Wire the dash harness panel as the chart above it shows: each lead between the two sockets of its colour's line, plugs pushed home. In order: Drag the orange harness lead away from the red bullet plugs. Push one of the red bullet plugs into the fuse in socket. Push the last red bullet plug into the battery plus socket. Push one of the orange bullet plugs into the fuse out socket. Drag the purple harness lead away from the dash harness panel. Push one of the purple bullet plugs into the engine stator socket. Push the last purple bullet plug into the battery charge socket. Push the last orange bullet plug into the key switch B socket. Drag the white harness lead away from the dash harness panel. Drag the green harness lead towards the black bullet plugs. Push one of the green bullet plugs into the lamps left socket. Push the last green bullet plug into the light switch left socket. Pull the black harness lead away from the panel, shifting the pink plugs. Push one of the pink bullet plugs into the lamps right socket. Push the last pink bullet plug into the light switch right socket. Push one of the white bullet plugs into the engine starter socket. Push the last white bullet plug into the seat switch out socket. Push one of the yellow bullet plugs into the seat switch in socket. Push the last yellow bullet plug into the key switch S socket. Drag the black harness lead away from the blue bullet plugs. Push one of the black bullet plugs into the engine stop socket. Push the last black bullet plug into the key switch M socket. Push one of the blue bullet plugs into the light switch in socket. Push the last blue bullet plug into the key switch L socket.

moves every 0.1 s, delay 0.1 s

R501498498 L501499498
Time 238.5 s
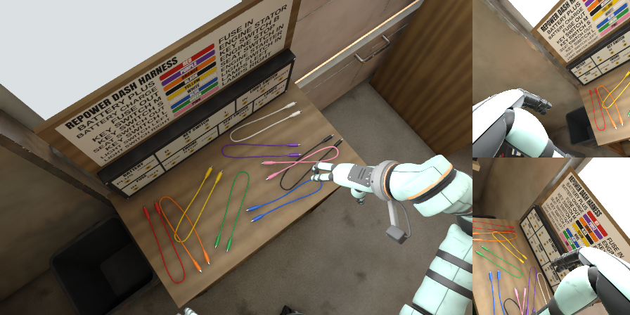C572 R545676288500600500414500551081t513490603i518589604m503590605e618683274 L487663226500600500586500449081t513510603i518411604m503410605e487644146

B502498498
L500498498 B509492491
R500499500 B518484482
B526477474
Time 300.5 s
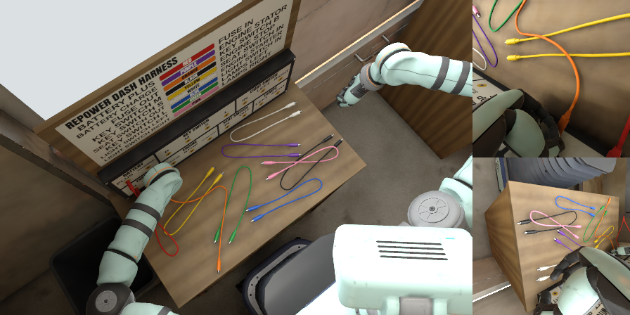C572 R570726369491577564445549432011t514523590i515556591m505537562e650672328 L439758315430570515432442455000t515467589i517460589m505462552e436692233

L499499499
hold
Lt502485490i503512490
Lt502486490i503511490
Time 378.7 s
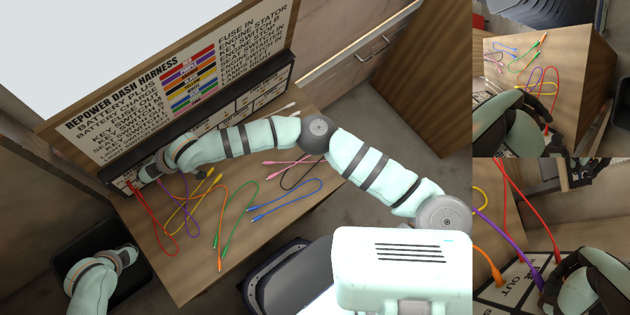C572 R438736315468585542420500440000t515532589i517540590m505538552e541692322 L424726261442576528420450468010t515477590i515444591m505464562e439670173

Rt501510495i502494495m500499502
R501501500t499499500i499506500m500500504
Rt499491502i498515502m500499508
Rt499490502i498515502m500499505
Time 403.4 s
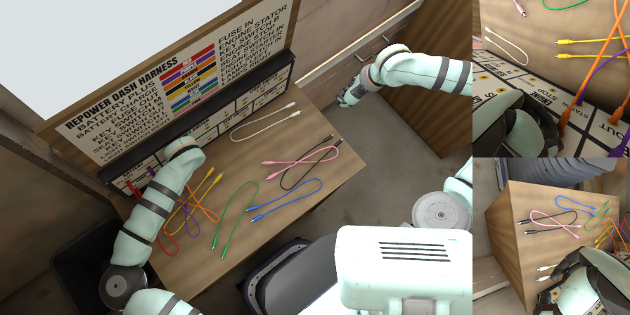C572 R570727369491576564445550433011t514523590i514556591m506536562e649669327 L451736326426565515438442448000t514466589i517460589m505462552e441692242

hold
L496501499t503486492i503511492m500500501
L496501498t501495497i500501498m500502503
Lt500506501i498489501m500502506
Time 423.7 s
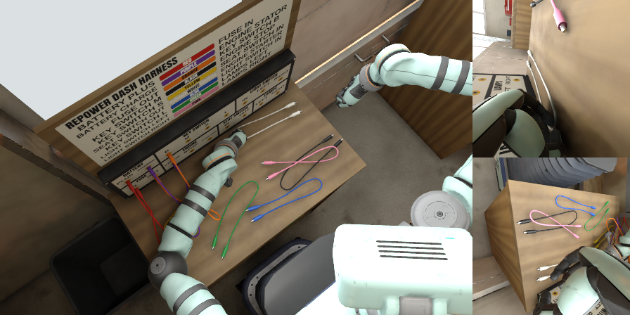C572 R570727369491576564445550433011t514523590i514556591m506536562e649669327 L491768349465582546421500439002t514472590i515451592m506464562e457725250

Lt500497500i500505500
Lt500496500i500505500
Lt500496500i501505499
Lt500496500i501505499
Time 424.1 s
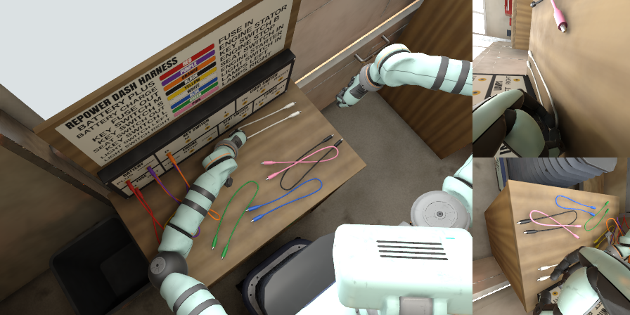C572 R570727369491576564445550433011t514523590i514556591m506536562e649669327 L491768349465582546421500439000t514469590i516456592m506464562e457725250

Lt500496500
Lt500495500i501505499
Lt500498498i500503498
Lt501495497i501506496m500500499
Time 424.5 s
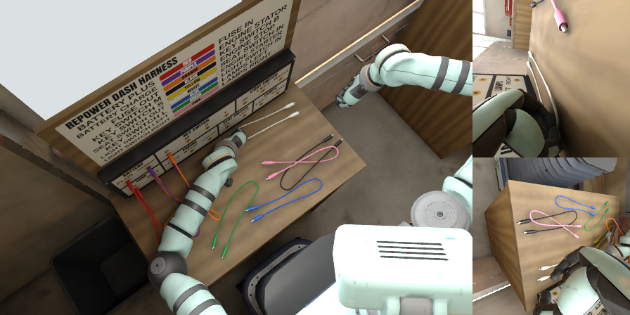C572 R570727369491576564445550433011t514523590i514556591m506536562e649669327 L491767349465582546421500439000t515467592i516457593m506464562e457724250

Lt501492495i501508494m500500497
L499499498
L500498496m500500497
L500497493500501500500m500500497
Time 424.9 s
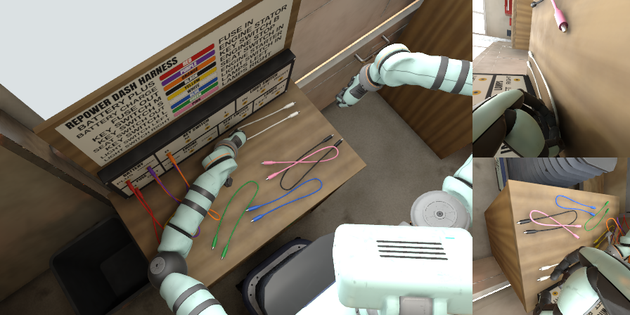C572 R570727369491576564445550433011t514523590i514556591m506536562e649669327 L491767349465582546421500439000t515468591i517457592m506464559e456724249

L500495490
L501494487500501500500t500494497i500506496m500500497
L501494483500502500500t500496498i499505497
L501494479
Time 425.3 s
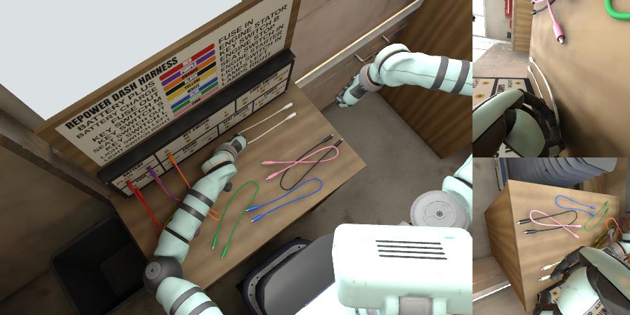C572 R570727369491576564445550433011t514523590i514556591m506536562e649669327 L491766344466582546420500440000t516468591i519457592m506464556e454725247

L500495475500502499500m500499499
L499496472500503500500t501494497i501506496
L498497469500503500500m500499499
L497498467500503500500t501493496i501507495m500499498
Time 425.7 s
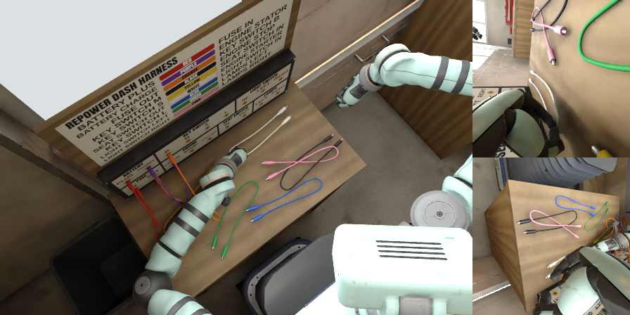C572 R570727369491576564445550433011t514523590i514556591m506536562e649669327 L491764333468582548418500443000t514468591i516457592m506463555e449725239

L495499467500503500500t501492496i502508495
L494500468499503500500
L494500471499503500500
L493501474500503500500
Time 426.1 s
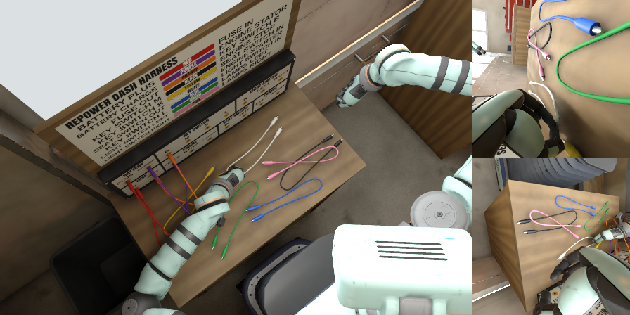C572 R570727369491576564445550433011t514523590i514556591m506536562e649669327 L489764319469582549415500447000t514468591i516457592m506462553e443725227

L492501478500502499500
L493501482499502499500
L495500486t501493496
L495501489t501495497i501505497
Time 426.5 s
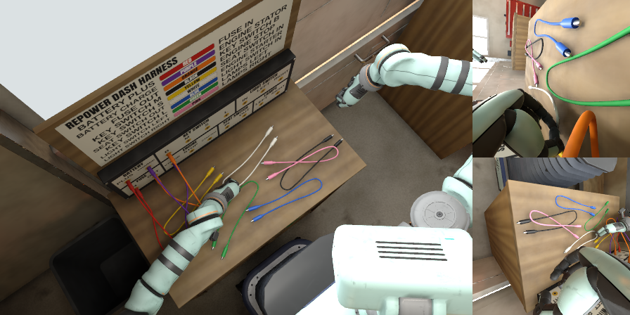C572 R570727369491576564445550433011t514523590i514556591m506536562e649669327 L487765311472582550414501450000t514468591i516457592m506462553e439723218

L497500492500501500500i501504497m500501501
L498499495
L499499497m500501502
Lt501496498
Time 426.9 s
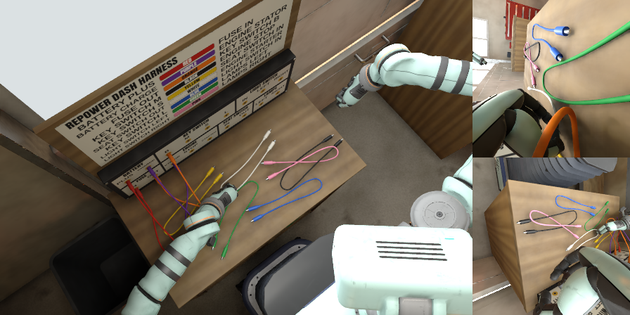C572 R570727369491576564445550433011t514523590i514556591m506536562e649669327 L485766308472582550413500451000t514468591i516457592m506463554e438722215

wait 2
L500498499t500498501i500502501m500500501
L499497498t500512510i498488511m500500502
L498497498t500527514i496467514m500500506
L498497498t499533511i497463510
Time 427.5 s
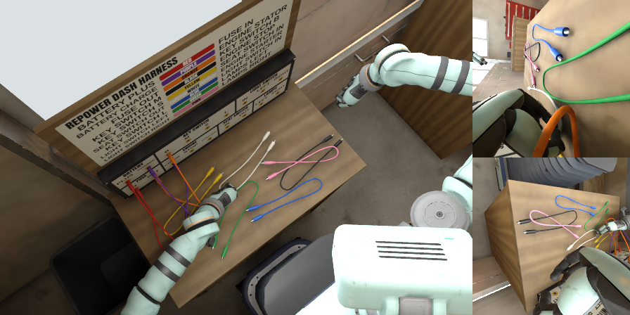C572 R570727369491576564445550433011t514523590i514556591m506536562e649669327 L485766308472582550413500451002t514472597i515452599m506463556e437722214

Lt499527505m499500505
L498499498t500520499i500485498
L498498498t501514497i501494499
L499497498t499504499i500497500m500500501
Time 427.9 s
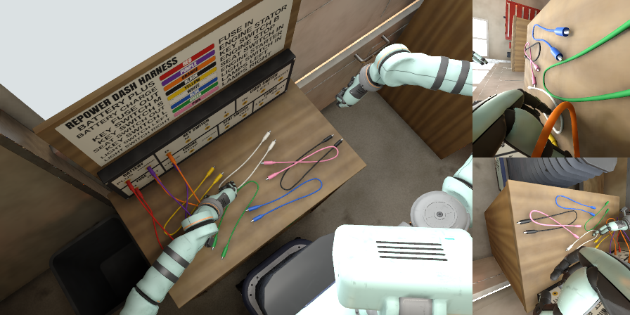C572 R570727369491576564445550433011t514523590i514556591m506536562e649669327 L484765307472582550413500451052t513505605i512418605m505463562e437721214

L499497498t499499500
L499497498
L499497498t500497501i500501500
L498497498
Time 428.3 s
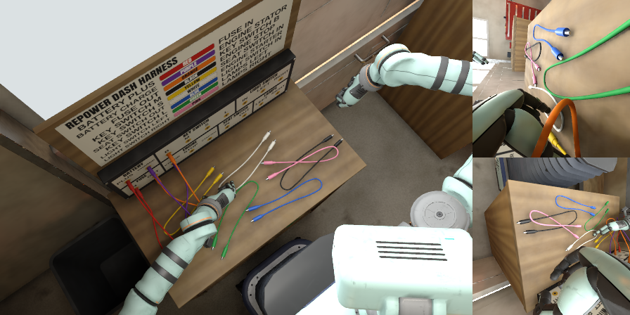C572 R570727369491576564445550433011t514523590i514556591m506536562e649669327 L483764307472582550413500451054t512506604i512416605m505463562e437720213

L498497498
L499497498
L499497498
L498497498
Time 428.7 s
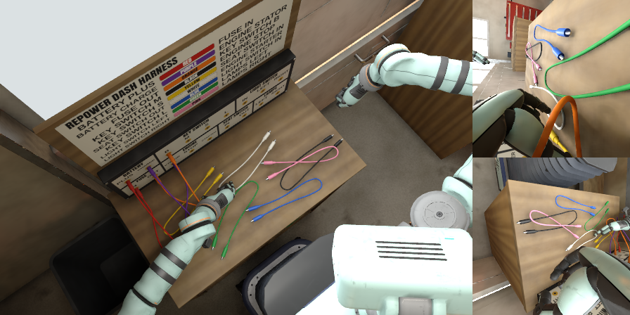C572 R569727369491576564445550433011t514523590i514556591m506536562e649669327 L483764307472582550413500451053t512505605i512417605m505463562e436719213

L499497498
L500497499
L501496499
L501494499
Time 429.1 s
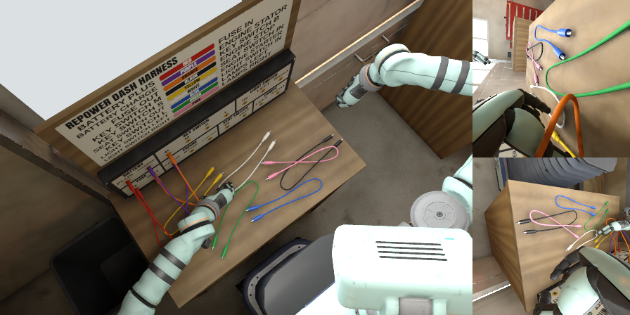C572 R570727369491576564445550433011t514523590i514556591m506536562e649669327 L482763306472582550413500451052t513505605i512417605m505463562e436719213

L501493500
L502492500
L503491500
L502490500
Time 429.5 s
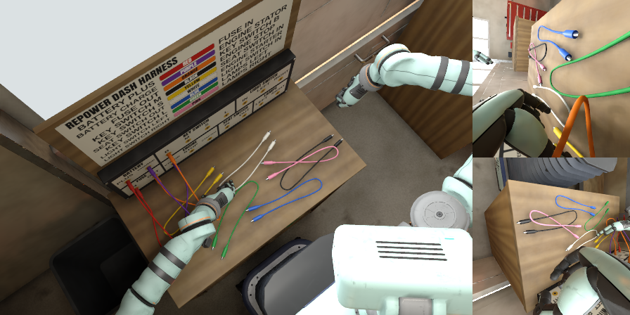C572 R569727369491576564445550433011t514523590i514556591m506536562e649669327 L483760307472582550413500451052t513505605i512417605m505463562e435717213

L501488499
L501487499
L500486499
L500486499
